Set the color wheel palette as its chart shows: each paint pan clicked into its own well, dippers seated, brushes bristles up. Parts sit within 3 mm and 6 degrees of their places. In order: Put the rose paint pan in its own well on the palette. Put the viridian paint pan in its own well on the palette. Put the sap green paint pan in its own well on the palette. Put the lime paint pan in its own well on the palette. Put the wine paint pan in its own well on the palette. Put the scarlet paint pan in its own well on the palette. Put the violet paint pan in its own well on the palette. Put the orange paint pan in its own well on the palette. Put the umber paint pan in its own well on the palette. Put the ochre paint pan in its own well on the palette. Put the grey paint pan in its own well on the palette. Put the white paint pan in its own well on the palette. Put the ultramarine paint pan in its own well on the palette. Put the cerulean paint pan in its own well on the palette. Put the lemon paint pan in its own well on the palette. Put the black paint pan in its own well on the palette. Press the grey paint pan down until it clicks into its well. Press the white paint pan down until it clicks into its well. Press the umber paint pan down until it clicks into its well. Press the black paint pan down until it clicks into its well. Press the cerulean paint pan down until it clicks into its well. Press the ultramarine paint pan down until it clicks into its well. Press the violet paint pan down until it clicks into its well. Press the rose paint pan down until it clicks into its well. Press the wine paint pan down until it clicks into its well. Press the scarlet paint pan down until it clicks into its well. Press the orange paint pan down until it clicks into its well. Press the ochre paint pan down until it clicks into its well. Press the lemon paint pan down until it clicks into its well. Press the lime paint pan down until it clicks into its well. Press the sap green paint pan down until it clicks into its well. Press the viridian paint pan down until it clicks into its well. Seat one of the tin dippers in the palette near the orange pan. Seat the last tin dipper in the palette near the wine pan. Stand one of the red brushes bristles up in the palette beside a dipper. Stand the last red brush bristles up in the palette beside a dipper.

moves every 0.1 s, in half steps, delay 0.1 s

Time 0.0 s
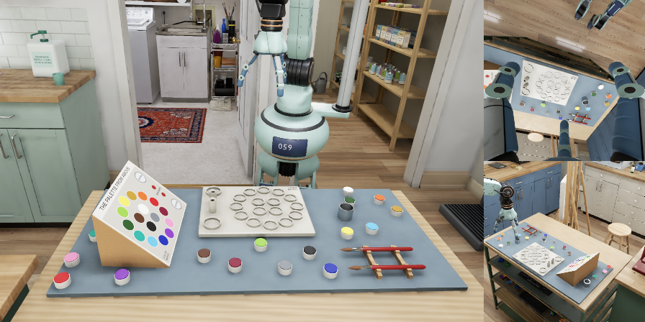C527 R522564499500600500599500484142t500418647i571541647m429541647e552485578

hold
B500499500
B501497501
B503494502
B505491502
B506488503
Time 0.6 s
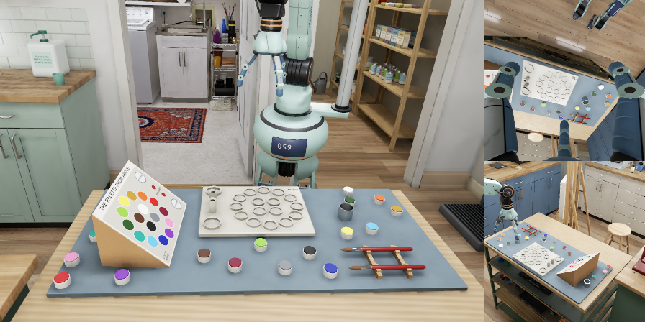C527 R522564498500600500599500485142t500418647i571541647m429541647e551485578

B507486504
B508483505
B510480506
B511477506
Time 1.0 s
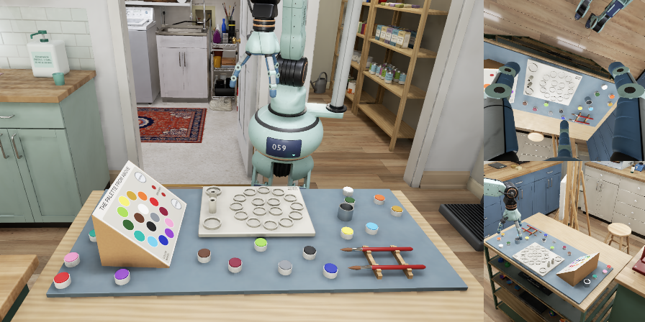C527 R516564496500600500599500486142t500418647i571541647m429541647e544485576

B512475507
B513473508
B514471508
B515469508
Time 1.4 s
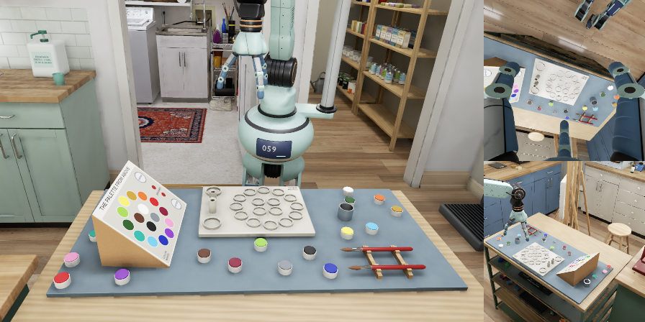C527 R507564491500600500599500488142t500418647i571541647m429541647e533485572

B516467509
B517466510
B518465510
B518463510
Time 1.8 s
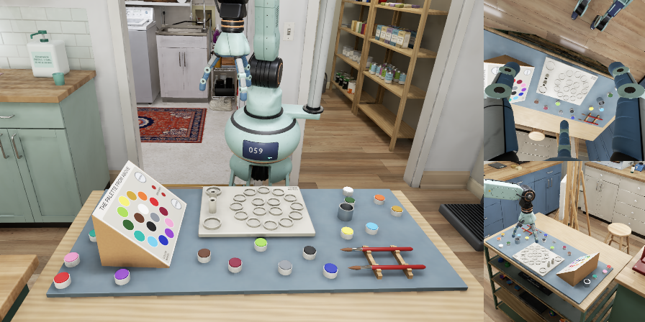C527 R494564485500600500600500490142t500418647i571541647m429541647e519485567

B518462511
B519462511
B519462511
B520461511
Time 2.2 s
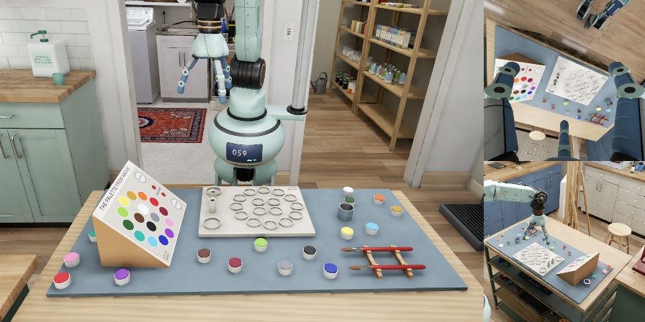C527 R480564478500600500600500494142t500418647i571541647m429541647e502485560

B520460511
B519461511
B519462511
B518463510
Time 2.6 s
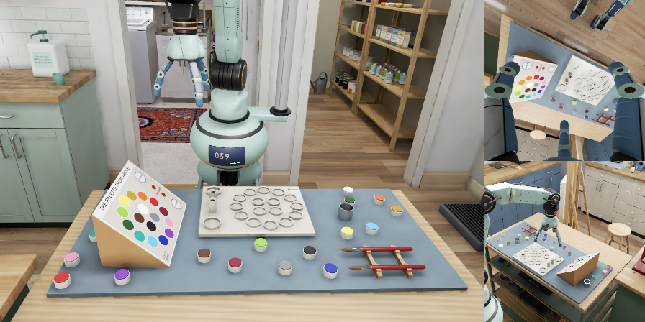C527 R468564470500600500600500497142t500418647i571541647m429541647e485485552

B518462510
B518463510
B517465510
B516467510
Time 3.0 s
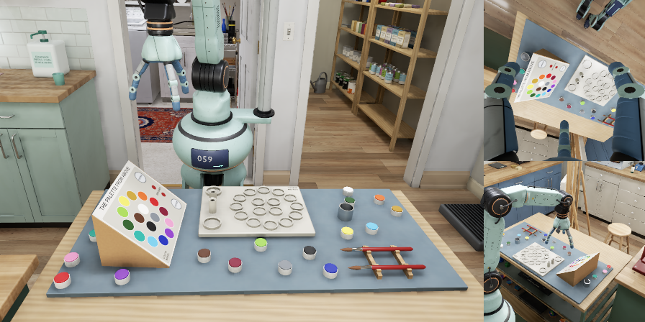C527 R453564461500600500600500500142t500418647i571541647m429541647e469485544

B516469509
B515470508
B514472508
B512475507
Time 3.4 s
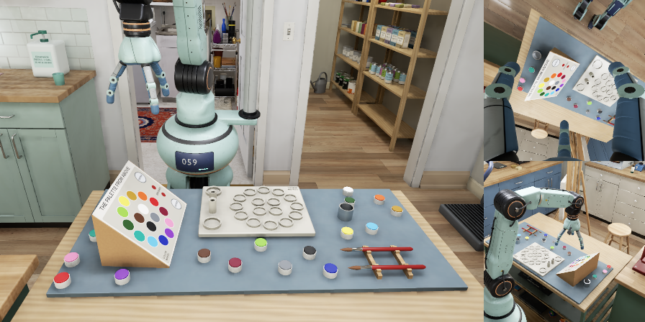C527 R442564453500600500600500503142t500418647i571541647m429541647e456485537

B511476507
B510479506
B509481505
B508484504
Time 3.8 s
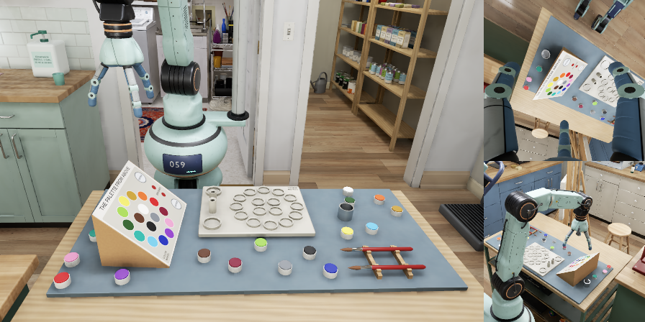C527 R434564448500600500600500505142t500418647i571541647m429541647e446485532

B507487504
B505490503
B503493502
B502496501
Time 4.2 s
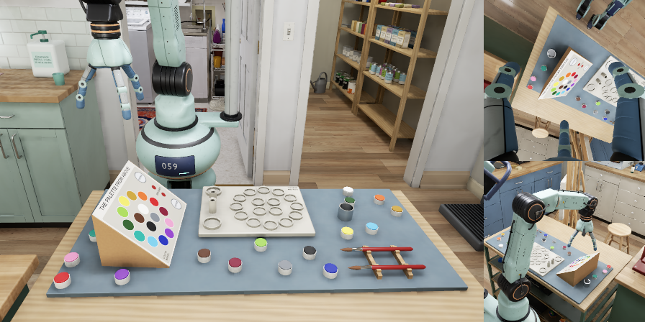C527 R429564444500600500600500506142t500418647i571541647m429541647e440485528

hold
hold
hold
hold
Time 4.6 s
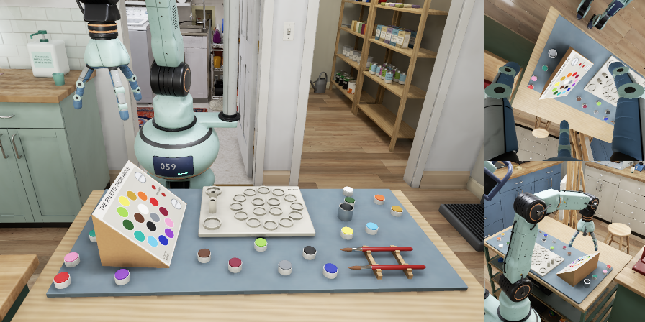C527 R428564443500600500600500507142t500418647i571541647m429541647e439485528

hold
hold
R500500498t500501500i499500500m501500500
R497504493t500512500i490494500m510494500
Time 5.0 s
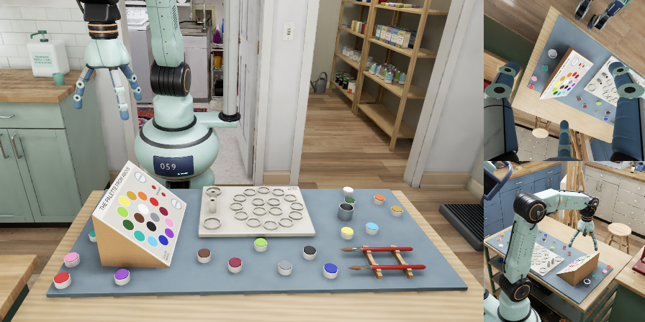C527 R428564443500600500600500506142t500418647i571541647m429541647e439485528

R494508485
R490514472t500511499i491495499m509495499
R485518464t500507499i491495499m509495499
R482526455t500506500i490495500m510495500
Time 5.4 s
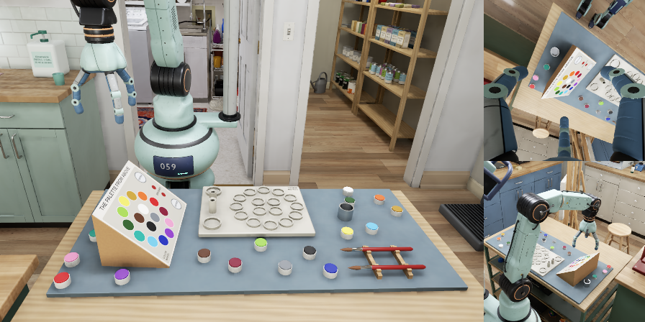C527 R427567439500600501600500507121t500431647i560534647m440534647e439486524

R479532447t500505500i490494500m510494500
R478536444t500506500i489494500m511494500
R479538447t500507500i490494500m510494500
R481538449t500508500i490494500m510494500
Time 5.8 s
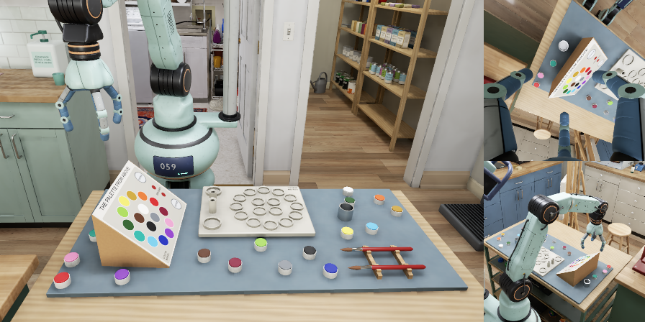C527 R422574428501600501600499506097t500439646i547527647m453527647e436491512

R479542449t500508500i490494500m510494500
R481544451t500509500i490494500m510494500
R481546453t500509500i490494500m510494500
R482548453t500510500i490494500m510494500
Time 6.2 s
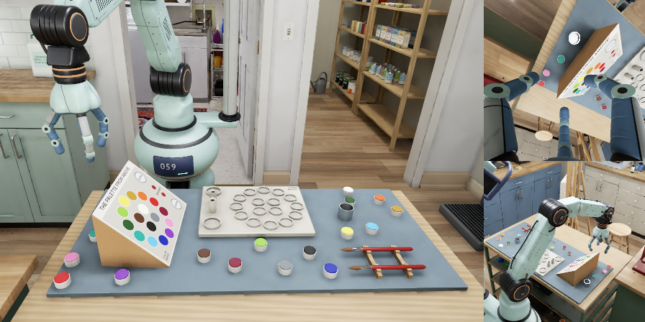C527 R418583417501600501600499507073t500449647i536521647m464521647e434498501

R484550455t500512500i496497500m504497500
R484552459t500512500i496497500m504497500
R485552462t500512500i497498500m503498500
R487556464t500504499i492496498m508496498
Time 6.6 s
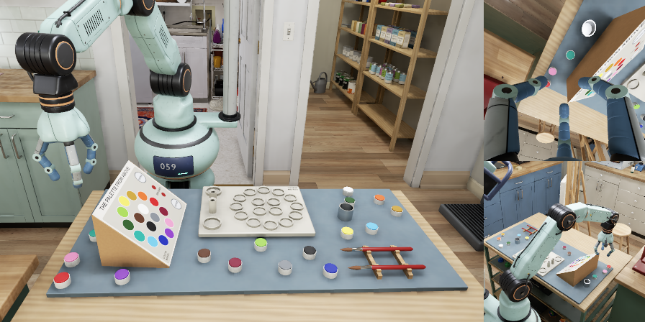C527 R414594407500600501600499506052t500463647i529516647m471516647e431507490

R487558466t500519493i472484487m528484487
R488560470498502500500t500507498i491495497m509495497
R490562474t500522492i478488488m522488488
R491564477t500493504i515509506m485509506
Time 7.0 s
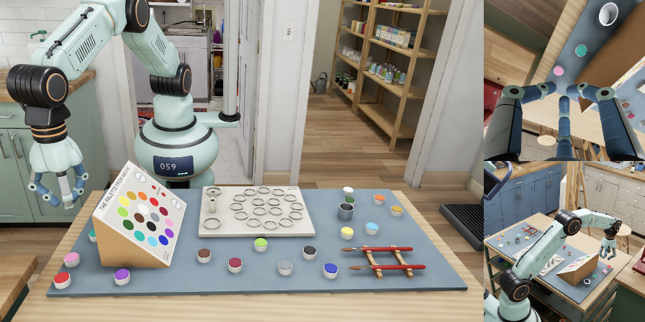C527 R412606401501600501600499506015t500477643i511506640m489506640e428516481

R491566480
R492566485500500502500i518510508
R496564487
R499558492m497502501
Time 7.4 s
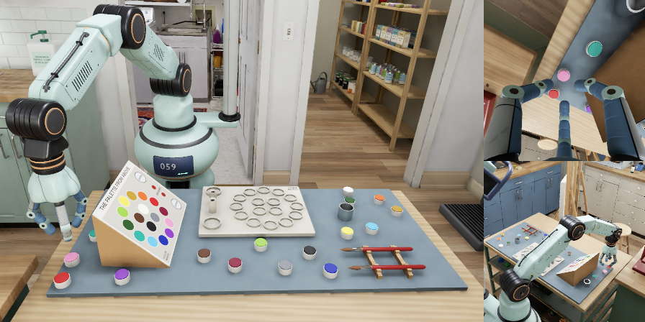C527 R410622396500600501600500506040t500471646i524514646m476514646e427525475

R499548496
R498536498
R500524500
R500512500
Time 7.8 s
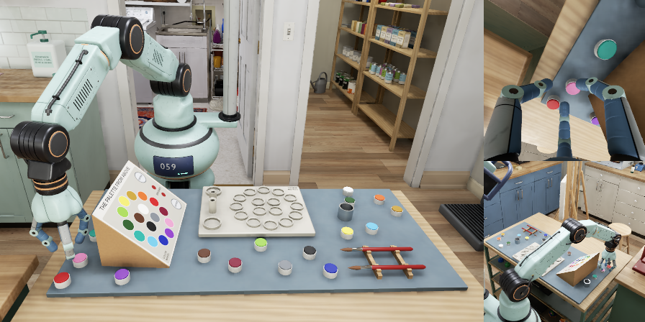C527 R410631395500600500600500506043t500470647i525515647m474515646e426531472

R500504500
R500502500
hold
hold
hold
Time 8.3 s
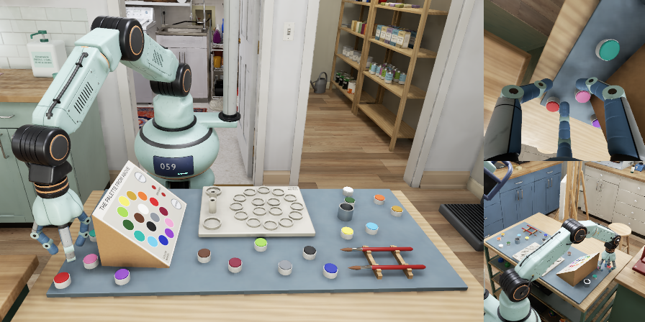C527 R410633395500600500600500506043t500470647i525515647m474515646e426531471

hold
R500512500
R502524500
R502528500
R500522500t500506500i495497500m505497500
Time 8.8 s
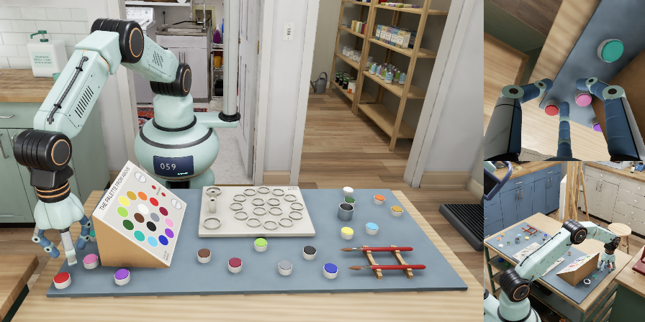C527 R410635395500600500600500506043t500470647i525515647m474515646e426533471

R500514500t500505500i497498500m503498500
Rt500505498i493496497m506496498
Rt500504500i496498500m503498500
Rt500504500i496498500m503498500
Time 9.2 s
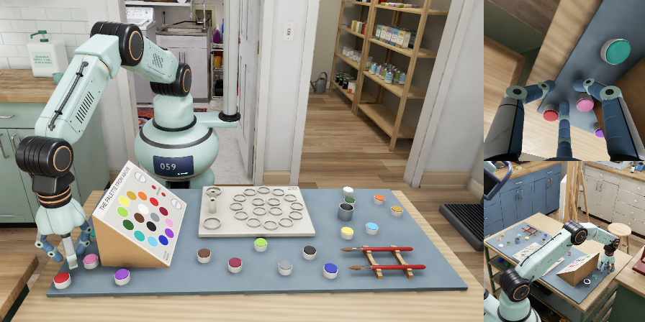C527 R410638395500600500600500506032t500476646i520512646m479512646e426534470

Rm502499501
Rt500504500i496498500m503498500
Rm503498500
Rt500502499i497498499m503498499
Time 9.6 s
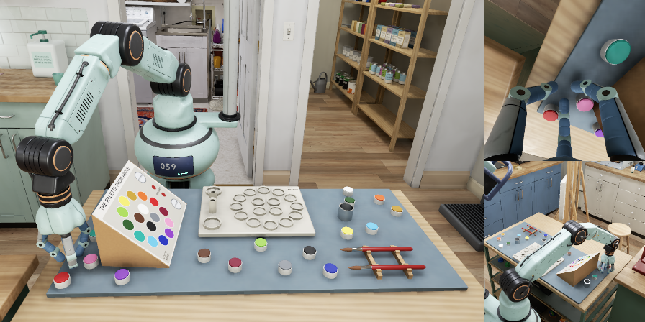C527 R410638395500600500600500506024t500480646i517510646m482510646e426534470

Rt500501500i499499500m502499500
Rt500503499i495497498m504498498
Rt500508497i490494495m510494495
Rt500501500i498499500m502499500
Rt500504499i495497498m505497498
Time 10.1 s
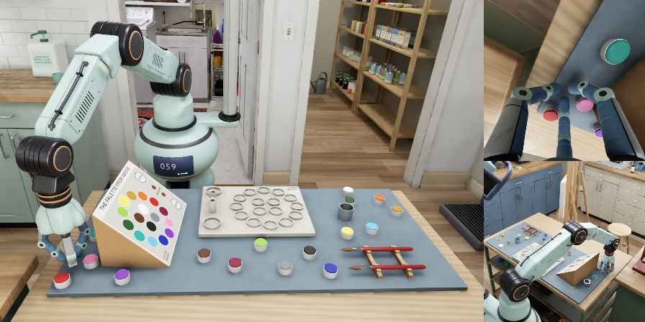C527 R410638395500600500600500506017t500483646i513508645m485508645e426534470

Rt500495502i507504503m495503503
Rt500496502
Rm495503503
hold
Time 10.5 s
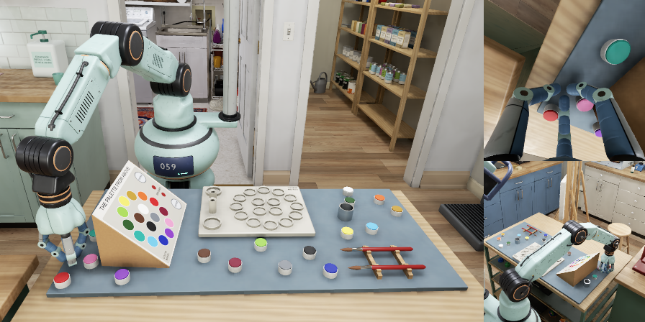C527 R410638395500600500600500506012t500485645i511506645m488507645e426534470

hold
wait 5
R502492500498498498500t500491500i508505501m492505500
R506480501499494496500t500488500i510506501m489506500
R516468500497484490500i509505500
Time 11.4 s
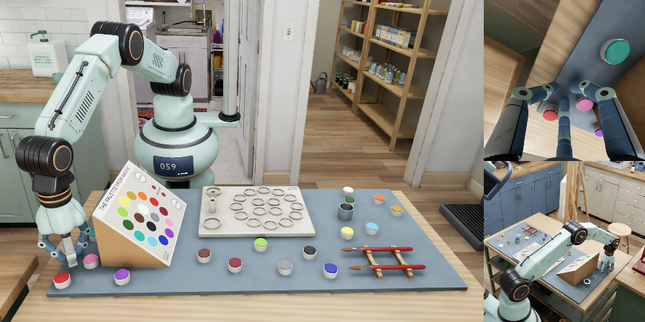C527 R410638395501600500600499506023t500480647i517510646m483510647e426534470

R531464498497476481500m495503500
R539472497497472479500
R539486497497474479500
R529502498498480484500
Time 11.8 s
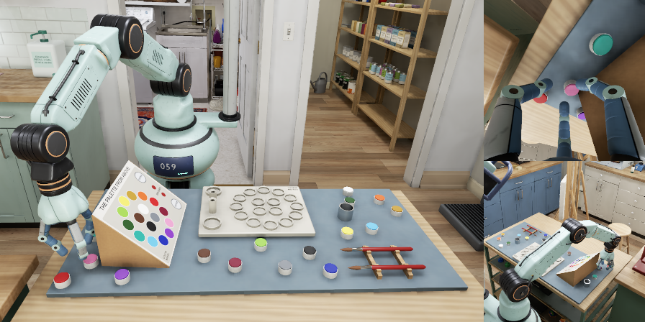C527 R416631395512599499597489522043t500470647i526515646m474515647e426530472

R514514498500486488500
R504514499
R500508500500498498500
hold
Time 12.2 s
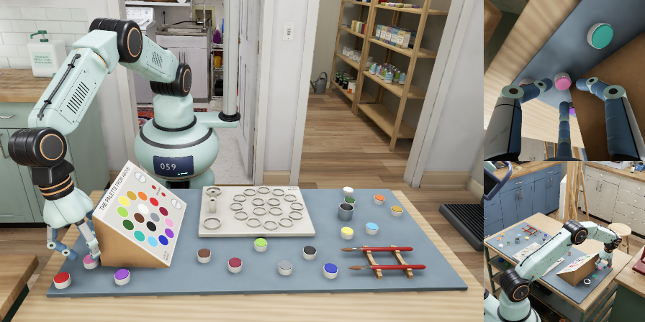C527 R421633394521598500592480533043t500470647i526515646m474515647e425533471

hold
hold
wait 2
R502512500
R502524500
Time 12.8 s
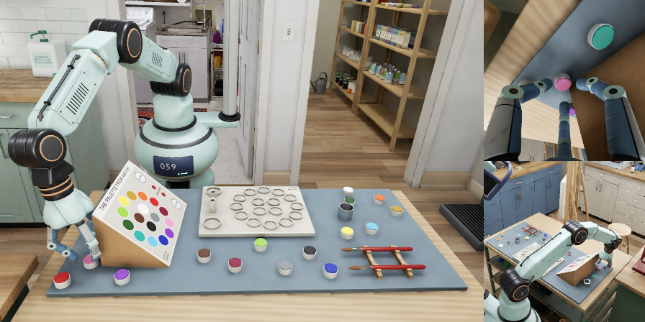C527 R421633394521598500592480533043t500470647i526515646m474515647e425533471

R500528498
R498522498t500506500i495497500m505497500
R500514500t500512500i490494500m510494500
Rt500504500i497499500m503498500
